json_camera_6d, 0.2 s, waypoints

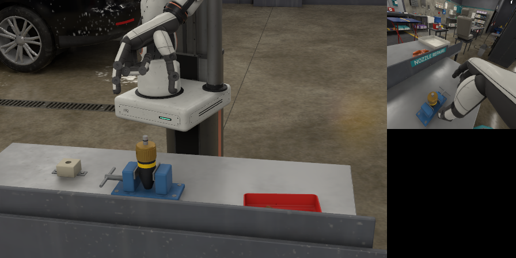R -119 -104 1365, 2 100 -6, -99 1 -15, 78, tips 21 -1 176, 21 135 178, 9 62 105, -14 57 93, -31 55 84. Base. Camera 1521, -2 -93 -38
{"arm": {"position": [-0.119, -0.104, 1.365], "rotation": [0.145, -0.063, -0.987, -0.989, 0.013, -0.146], "gripper": 0.078, "thumb": [0.021, -0.001, 0.176], "index": [0.021, 0.135, 0.178], "middle": [0.009, 0.062, 0.105], "ring": [-0.014, 0.057, 0.093], "little": [-0.031, 0.055, 0.084]}, "base": [0.000, 0.000, 0.000]}

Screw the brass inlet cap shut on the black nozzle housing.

{"arm": {"position": [-0.119, -0.104, 1.365], "rotation": [0.144, -0.059, -0.988, -0.989, 0.014, -0.145], "gripper": 0.079, "thumb": [0.021, -0.001, 0.176], "index": [0.021, 0.135, 0.178], "middle": [0.009, 0.062, 0.105], "ring": [-0.014, 0.057, 0.094], "little": [-0.030, 0.055, 0.085]}, "base": [0.000, 0.000, 0.000]}
